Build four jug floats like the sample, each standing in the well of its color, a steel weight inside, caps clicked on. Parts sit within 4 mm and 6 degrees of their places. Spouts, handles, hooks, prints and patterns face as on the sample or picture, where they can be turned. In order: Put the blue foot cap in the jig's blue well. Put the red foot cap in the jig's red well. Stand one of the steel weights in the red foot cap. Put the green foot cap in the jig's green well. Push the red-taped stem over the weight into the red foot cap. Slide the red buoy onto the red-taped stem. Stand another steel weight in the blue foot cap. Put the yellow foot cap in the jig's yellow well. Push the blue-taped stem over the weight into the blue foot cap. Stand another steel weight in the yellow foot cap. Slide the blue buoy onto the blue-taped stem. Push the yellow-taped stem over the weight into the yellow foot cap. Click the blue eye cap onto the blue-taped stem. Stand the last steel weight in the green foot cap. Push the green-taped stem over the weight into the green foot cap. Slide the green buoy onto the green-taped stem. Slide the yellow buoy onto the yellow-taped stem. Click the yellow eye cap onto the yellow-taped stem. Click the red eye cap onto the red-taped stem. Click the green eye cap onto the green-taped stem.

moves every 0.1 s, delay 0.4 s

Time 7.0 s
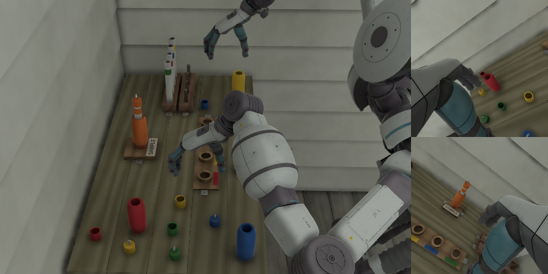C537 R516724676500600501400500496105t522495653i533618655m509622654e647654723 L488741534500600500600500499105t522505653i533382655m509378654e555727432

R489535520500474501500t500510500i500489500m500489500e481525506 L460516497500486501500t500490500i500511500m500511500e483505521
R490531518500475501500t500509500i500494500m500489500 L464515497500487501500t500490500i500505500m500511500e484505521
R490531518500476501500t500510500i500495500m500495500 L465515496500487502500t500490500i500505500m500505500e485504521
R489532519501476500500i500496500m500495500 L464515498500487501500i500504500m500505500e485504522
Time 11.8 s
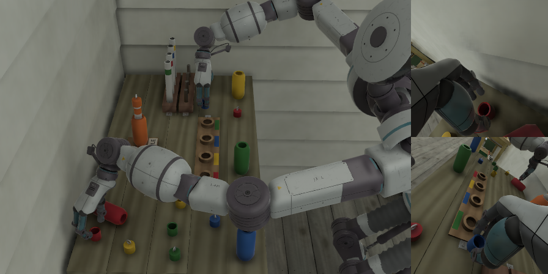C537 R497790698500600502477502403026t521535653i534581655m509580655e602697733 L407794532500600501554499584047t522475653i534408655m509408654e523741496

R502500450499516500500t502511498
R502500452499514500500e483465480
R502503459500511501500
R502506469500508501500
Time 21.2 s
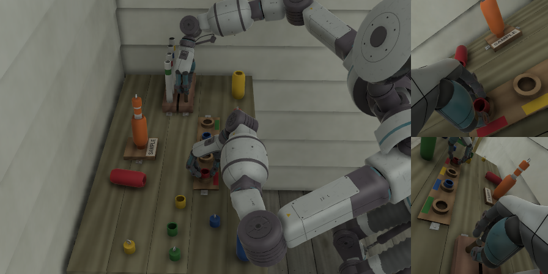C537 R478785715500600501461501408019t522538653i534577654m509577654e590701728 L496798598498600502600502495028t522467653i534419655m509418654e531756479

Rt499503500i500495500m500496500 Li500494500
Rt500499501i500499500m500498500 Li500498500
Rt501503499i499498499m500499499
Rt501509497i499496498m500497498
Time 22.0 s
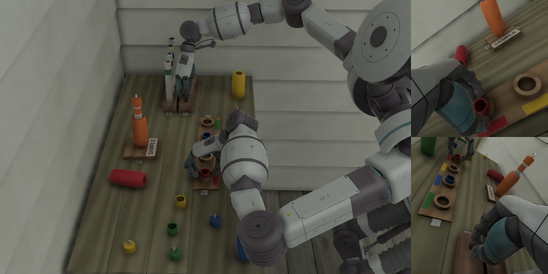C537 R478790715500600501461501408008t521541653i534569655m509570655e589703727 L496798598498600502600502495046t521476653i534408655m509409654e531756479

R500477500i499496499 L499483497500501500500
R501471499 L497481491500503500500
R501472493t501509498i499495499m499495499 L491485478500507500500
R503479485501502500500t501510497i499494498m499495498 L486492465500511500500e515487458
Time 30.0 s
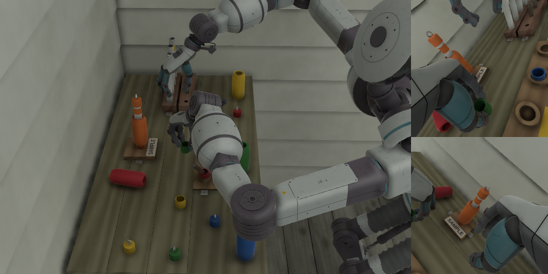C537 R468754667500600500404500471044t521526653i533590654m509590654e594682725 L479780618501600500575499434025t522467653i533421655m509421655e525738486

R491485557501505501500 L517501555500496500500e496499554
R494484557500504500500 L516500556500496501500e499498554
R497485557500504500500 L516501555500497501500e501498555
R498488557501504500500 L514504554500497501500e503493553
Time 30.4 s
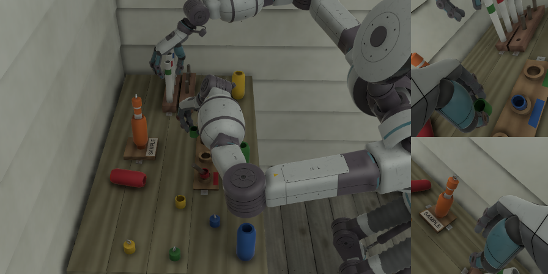C537 R462748689500600501402500478044t521526653i533590654m509590654e596684726 L487780641501600500579500438025t522467653i533421655m509421655e521738506

R499493556501503500500 L513509552500497500500e504483550
R499501548501503500500 L511514543e506489541
R500511537 L508519530501499501500e506502529
R499514522 L504520517501499501500e505509516
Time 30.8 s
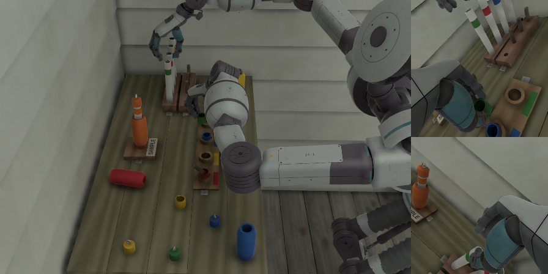C537 R461742713500600500401500484044t521526653i533590654m509590654e599687728 L494781663500600500582500443025t522467653i533421655m509421655e521737529

R499514509 L501515507
R499508502501501501500 L501508502
hold
hold
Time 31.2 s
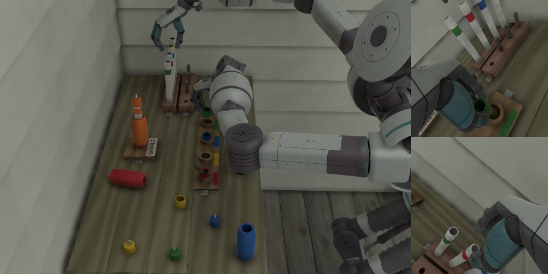C537 R461743732501600501401501487044t521526653i533590654m509590654e599689729 L499787679500600500583500445025t522467653i533421655m509421655e524734547

hold
R500501500 L500503499
L500505499
L500507499
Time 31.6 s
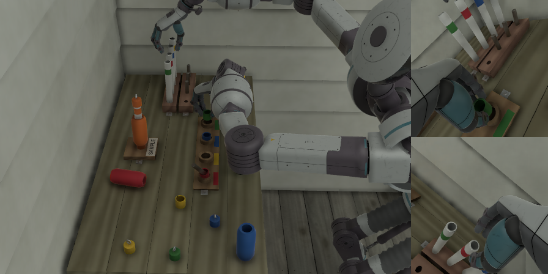C537 R461746733500600502401500488044t521526653i533590654m509590654e599691730 L499790680500600500584500445025t522467653i533421655m509421655e524736549

L501507500
L501507500
L501506500
L500506500
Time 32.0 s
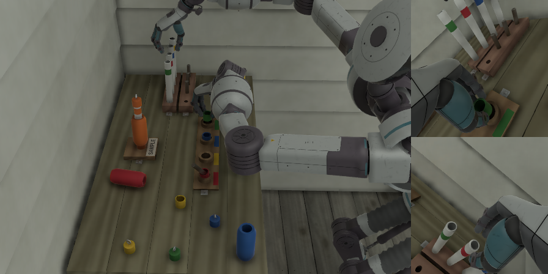C537 R461746733500600502401500488044t521526653i533590654m509590654e599691730 L499792680500600500584500445025t522467653i533421655m509421655e524737548

L500508500
L500509500
L500511500
hold
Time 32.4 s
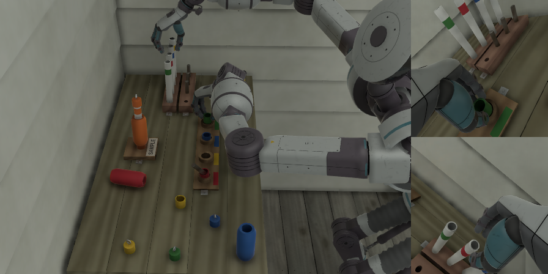C537 R461746733500600502401500488044t521526653i533590654m509590654e599691730 L500794680500600500584500445025t522467653i533421655m509421655e525739548

L500502500
hold
hold
R500507500t500504500i500498500m500497500 L500501500500500500500t500495499i500503499m500502499
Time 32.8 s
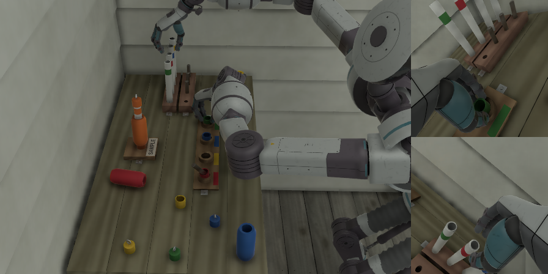C537 R461746733500600502401500488044t521526653i533590654m509590654e599691730 L500798680500600501584500445025t522467653i533421655m509421655e525741548

R500516500t500505500i500496500m500496500 Lt500499500i500499500m500501500
R500530500499500499500m500496500 L500500500t500501500m500499500
R500541500t500504500i500496500m500496500 Li500499500
R500547501i500496500m500496500 Lt500501500i500499500m500499500
R500545500t500503500i500496500m500496500 Li500498500m500498500
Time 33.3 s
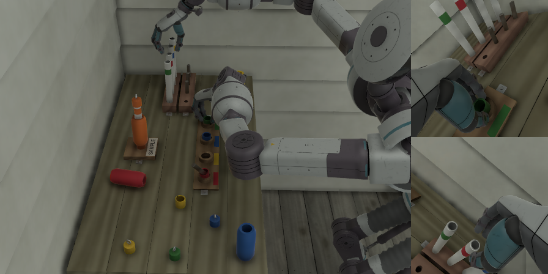C537 R461748733500600502401500488041t521528653i533589654m509588654e599691730 L500798680500600501584501445026t522467653i534421655m509421655e525741548

R500535500t500503500i500496500m500496500 Lt500505500i500494500m500494500
R500524500t500503500i500496500m500496500 Lt500508500i500488500m500488500
R500511500t500503500i500496500m500496500 Li500486500
Rt500503500i500496500m500496500 Lt500503500i500493500m500495500
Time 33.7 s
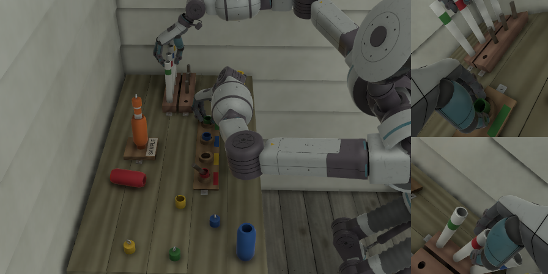C537 R461764733501600501401501488031t521532653i533583654m509583654e599696731 L500798680500600501584501445029t522469654i534420655m509420655e525741548

Rt500504500i500496500m500496500 Li500500499
Rt500499500i500496500m500495500 Lt500499500i500503500
Rt500504499i500499499m500498499
Rt501514496i499496498m499495497
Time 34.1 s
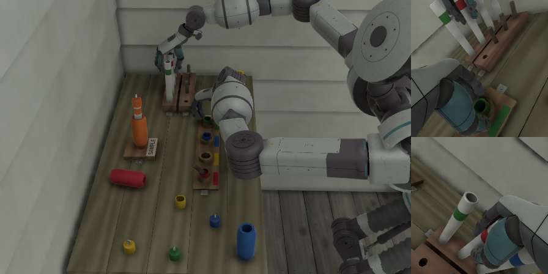C537 R461773733501600501401501488023t522536653i533579654m509578654e598699731 L500798680500600501584501445048t521476654i534406655m509408655e525741548

R500499500t502524493i499492497m499492496 L500499500t500501500i500499500m500499500
R500494500t502524493i499490497m499490496 L500494500t500505500i500495500m500495500
R500487500i498489497m499489496 L500489499t500508500i500492500m500492500e498491499
R500475500 L499484496t500510500i500490500m500490500e497488496
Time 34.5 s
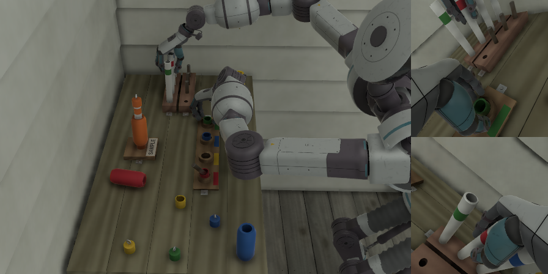C537 R461773733501600501401501488020t521536653i533576654m509576654e598699731 L500798680500600501584501445047t521476654i534408655m509409655e525741548

R501464500 L496481490500499500500
R503453497500499500500m500489495 L491482477
R507449494500498500500 L486485463500499500500
R514455488500497500500 L481489452500499500500e492493454
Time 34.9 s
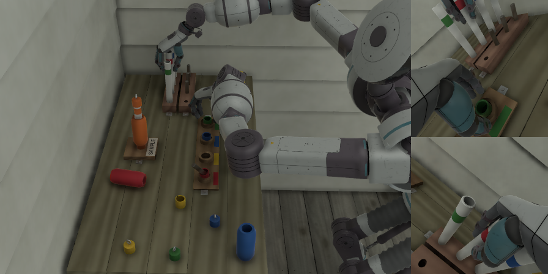C537 R461769733501600501401501488016t522540653i534576654m508576654e598698731 L500795680500600501584501445058t521481654i534402655m509402655e525740548

R521466483 L480490448500499500500e493492452
R527481474500498499500 L479491446500498500500e496495449
R529491465500497500500 L480492446500498499500e499497449
R527497456500496499500e520505508 L479492446500498499500e501495451
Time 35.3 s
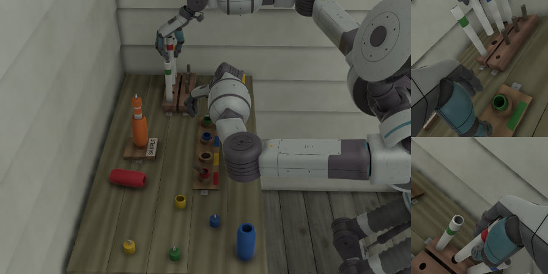C537 R463751731500600501401500487016t522539653i533576654m509576654e600693731 L495788669499600501584501446069t521487654i534397655m509397655e522736540

R523497450500496499500 L479493446499498499500e502494454
R518497446500496499500 L478493446499498500500e504495454
R516497445499496499500 L478493446500498499500e506496455
R515497445499495499500 L479492446500498499500e508496455
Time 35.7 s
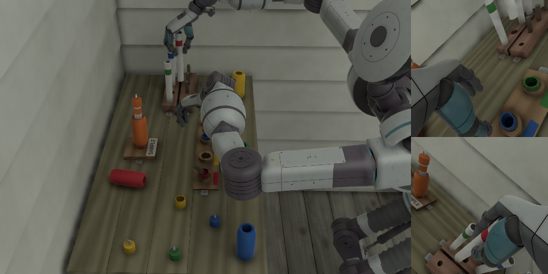C537 R473743719499600501401500483016t522539653i533576654m509576654e610691734 L486784647499600502586501448069t521487654i534397655m509397655e520734519

R514497445499495500500 L479492446499497500500e510496456
R513497446499495500500 L479492446499497500500e511495459
R512496446499495499500 L479493446e512495460
R511497445500495499500 L479493446500498499500e513495461
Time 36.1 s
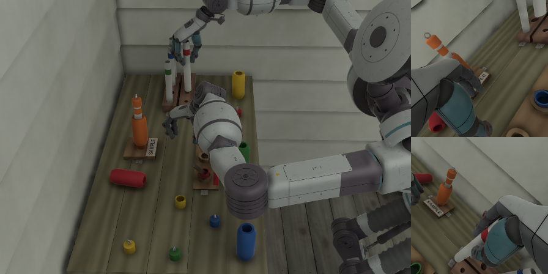C537 R480742697500600501403500477016t522539653i533576654m509576654e614692735 L476782625500600501587501451069t521487654i534397655m509397655e521732499

R511497444500496500500 L479493446500497500500e514495463
R511496444499496500500 L479492445500497500500e515495465
R511497445499496500500 L479492446500498500500e516496466
R511498445499495499500 L479492446500498500500e516496468
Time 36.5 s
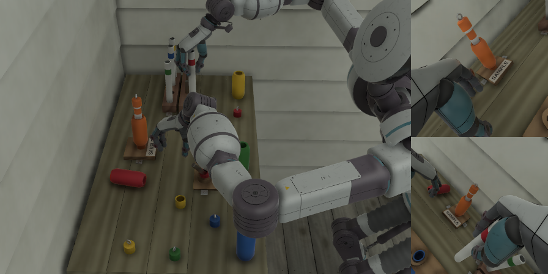C537 R485741674500600501404500471016t522539653i533576654m509576654e612688734 L467778603500600501588500453069t521487654i534397655m509397655e525730481

R511498445500495499500 L479493446499498500500e515496472
R510497446500496500500 L479493446499498500500e517496471
R510496445499496500500 L479492446500498500500e516496474
R510496445499496500500 L480493447500498500500e516497476
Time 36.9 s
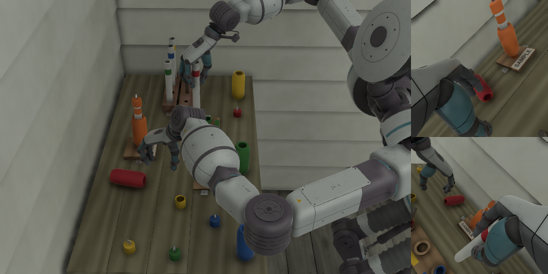C537 R488740651500600501406500465016t522539653i533576654m509576654e606681729 L458775581500600501590501457069t521487654i534397655m509397655e531729466

R510496445499497500500 L481494450500498500500e514498480
R509497447500497500500 L483497456e512497483
R507498449500497500500 L486501464
R504500457 L491503476
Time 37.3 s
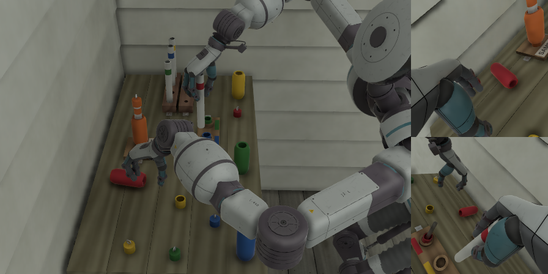C537 R492738628500600501409500459016t522539653i533576654m509576654e597673722 L448772559500600500591500459069t521487654i534397655m509397655e537727454

R503503466499499500500 L495504488
R502506480499499500500 L498503495
R501507490
R500505497
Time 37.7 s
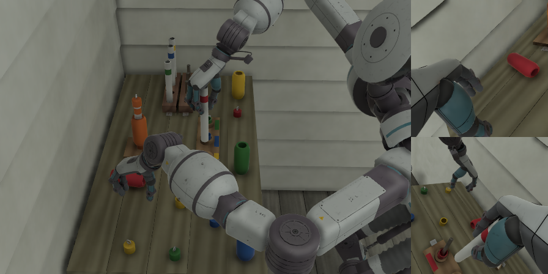C537 R495737606500600501410500455016t522539653i533576654m509576654e587664711 L441771542500600500592500460069t521487654i534397655m509397655e542726446

hold
hold
hold
R499500499
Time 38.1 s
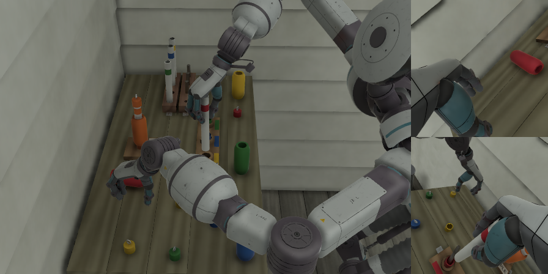C537 R495740598500600500411500455016t522539653i533576654m509576654e581660705 L440772540500600500592500460069t521487654i534397655m509397655e543727445

R498500499
R497501497
R496502496
R495502495
R494502495
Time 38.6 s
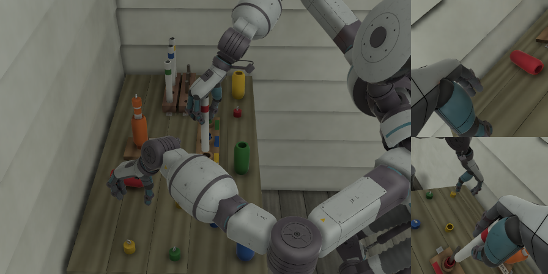C537 R495740598500600500411500455016t522539653i533576654m509576654e580661704 L440772540500600500592500460069t521487654i534397655m509397655e543727445

R493502494
R493503494
R494502495t501521493i499488496
R496502496
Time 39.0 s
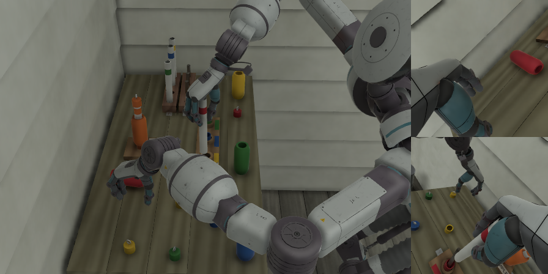C537 R493741596500600500411500455016t522539653i533576654m509576654e579660703 L440772540500600500592500460069t521487654i534397655m509397655e543727445

R497501497
R498501498
R498500499
R499500499
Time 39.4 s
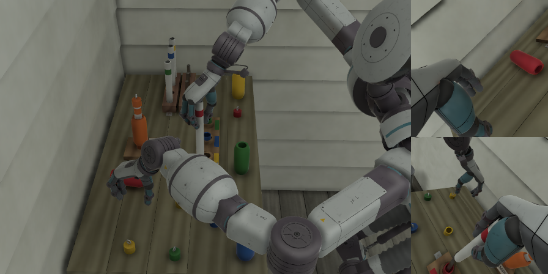C537 R490742594500600500411500455016t521539653i534576654m509576654e576660700 L440772540500600500592500460069t521487654i534397655m509397655e543727445

hold
hold
R501499501
R503499501
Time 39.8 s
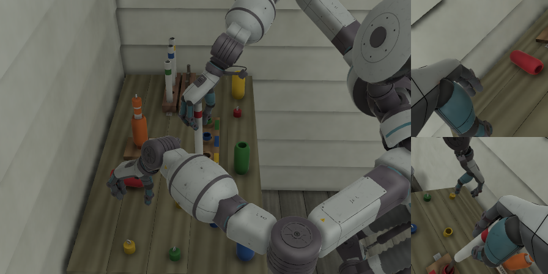C537 R489742594500600500411500455016t521539653i534575654m509576654e575660699 L440772540500600500592500460069t521487654i534397655m509397655e543727445

R504500501
R506500501
R507500502
R509499502
R509499502
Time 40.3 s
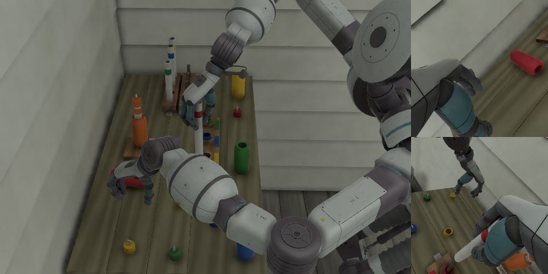C537 R490742594500600500411500455016t521539653i534575654m509576654e575660699 L440772540500600500592500460069t521487654i534397655m509397655e543727445

R509499503
R509500503e504503506
R509499502
R508499502
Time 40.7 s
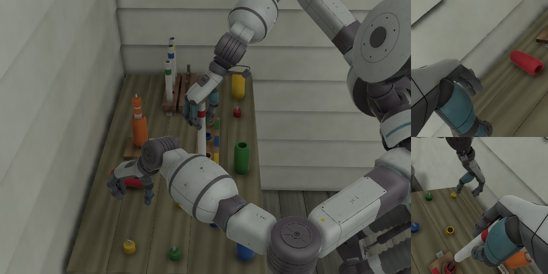C537 R492742594500600500411500455016t521539653i534575654m509576654e577660700 L440772540500600500592500460069t521487654i534397655m509397655e543727445

R507499501
R505500501
R503500501
hold
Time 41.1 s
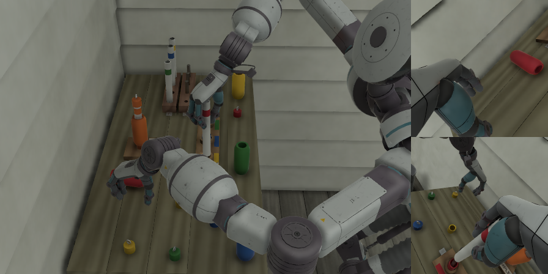C537 R496742595500600500411500455016t521539653i534575654m509576654e579660703 L440772540500600500592500460069t521487654i534397655m509397655e543727445

hold
hold
R501504500
R502509500
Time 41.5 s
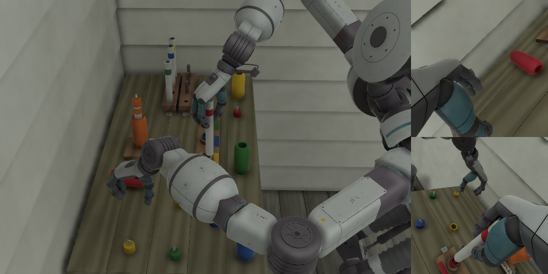C537 R498742595500600500411500455016t521539653i534575654m509576654e580660704 L440772540500600500592500460069t521487654i534397655m509397655e543727445

R503513500
R502514500
R502511500
R501507500
R500506500
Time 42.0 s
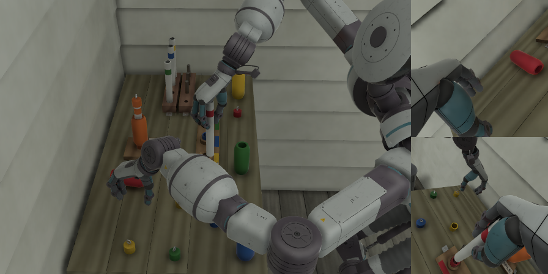C537 R499743595500600500411500455016t521539653i534575654m509576654e580660704 L440772540500600500592500460069t521487654i534397655m509397655e543727445

R500507500
R499506501t503521493i497488496
R497504501
R495502502
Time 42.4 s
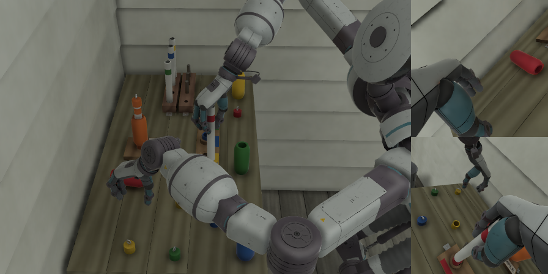C537 R500748595500600500411500455016t521539653i534575654m509576654e579662704 L440772540500600500592500460069t521487654i534397655m509397655e543727445

R495503502
R494503503
R494503502
R495502502
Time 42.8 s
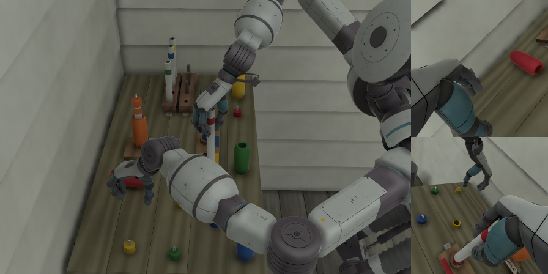C537 R499750596500600500411500455016t521539653i534575654m509576654e578662704 L440772540500600500592500460069t521487654i534397655m509397655e543727445

R497503501
R497508501
R497513501e494509501
R497518501
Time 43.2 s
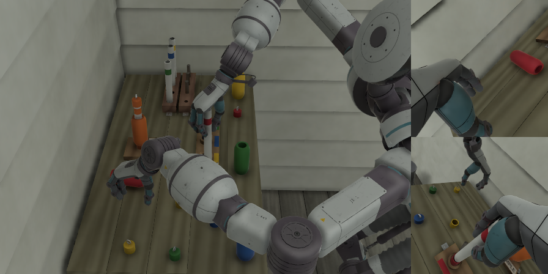C537 R497752597500600500411500455016t522539653i533576654m509576654e577663704 L440772540500600500592500460069t521487654i534397655m509397655e543727445

R497519502
R497518501
R498514500
R499512500
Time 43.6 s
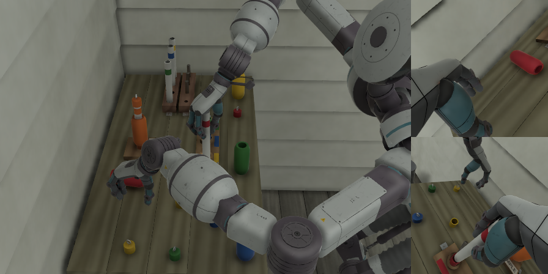C537 R496755597500600500411500455016t522539653i533576654m509576654e576665704 L440772540500600500592500460069t521487654i534397655m509397655e543727445

R500512500
R500514501
R500515501499500501500
R501520502499500501500
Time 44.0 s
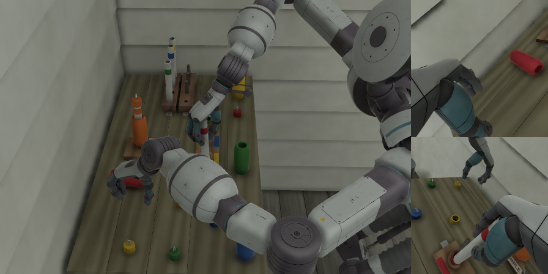C537 R494762598500600500411500455016t522539653i533576654m509576654e573668703 L440772540500600500592500460069t521487654i534397655m509397655e543727445

R501526502t502521493i498489496
R501530502
R501532502
R501532503
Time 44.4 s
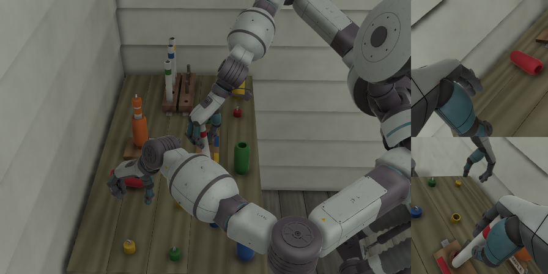C537 R494765598499600500411499454016t521540652i534576654m509577654e572670703 L440772540500600500592500460069t521487654i534397655m509397655e543727445

hold
hold
R501526503
R502520502
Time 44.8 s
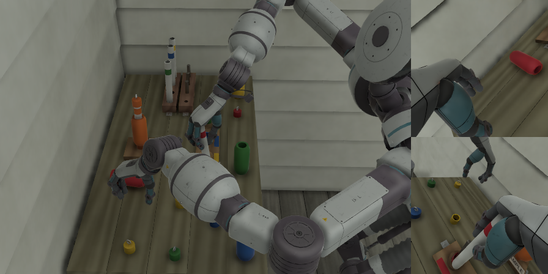C537 R494766597497600499411497454015t521542651i534577654m509578654e572670704 L441772540500600500592501460069t521487654i534397655m509397655e543727445

R504511501e499506503
R505500501e503501503
R505491500e505496502
R505481499500500499500e508491501
